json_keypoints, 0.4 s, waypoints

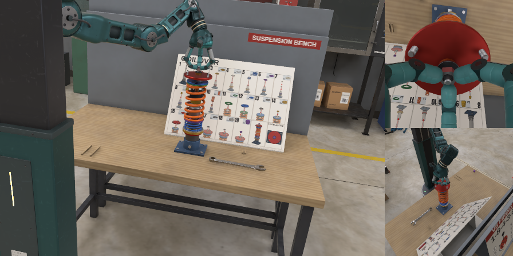R 566 -333 358, 1 0 -100, 40 92 0, 15, tips 0 -17 135, 13 8 136, -12 7 136. Base. Camera -887 -551 692, 92 14 -37, 18 -98 9
{"arm": {"points": [564.8, -333.2, 477.7, 558.7, -348.9, 357.6, 572.5, -317.0, 357.8], "thumb": [0.0, -17.2, 135.5], "index": [13.4, 7.7, 135.9], "middle": [-12.4, 7.2, 135.8]}, "base": [0.0, 0.0, 0.000]}

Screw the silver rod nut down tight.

{"arm": {"points": [565.4, -332.8, 477.2, 557.5, -349.6, 357.2, 573.7, -316.2, 357.3], "thumb": [0.0, -18.7, 135.4], "index": [14.3, 8.2, 135.9], "middle": [-14.0, 8.2, 135.9]}}
